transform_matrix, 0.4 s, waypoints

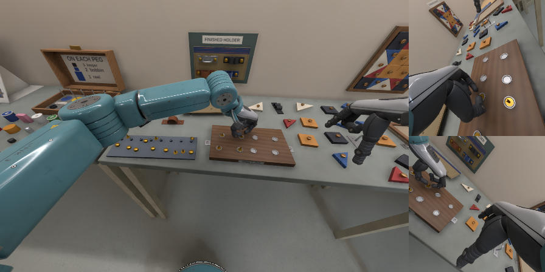R 468 -311 133, 0 0 -100, 100 0 0, 72, tips 15 -12 123, 16 105 124, 6 44 75. L 570 -96 26, 0 0 -100, -57 82 0, 5, tips 17 -33 106, 18 -61 108, 7 -44 73. Base. Head 5 46. Camera 207 8 380, 70 7 -72, 9 -100 0
right matrix: -0.001 1.000 0.000 0.468 1.000 0.001 0.000 -0.311 0.000 0.000 -1.000 0.133; gripper: 0.072; thumb: 0.015 -0.012 0.123; index: 0.016 0.105 0.124; middle: 0.006 0.044 0.075
left matrix: -0.821 -0.570 0.005 0.570 -0.570 0.822 0.003 -0.096 -0.006 0.000 -1.000 0.026; gripper: 0.005; thumb: 0.017 -0.033 0.106; index: 0.018 -0.061 0.108; middle: 0.007 -0.044 0.073
base: 0.000 0.000 0.000
head: 0.094 0.798

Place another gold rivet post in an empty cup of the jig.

right index: 0.016 0.106 0.124; middle: 0.006 0.044 0.074
left matrix: -0.822 -0.570 0.005 0.564 -0.570 0.822 0.003 -0.081 -0.006 0.000 -1.000 0.036; middle: 0.006 -0.044 0.074
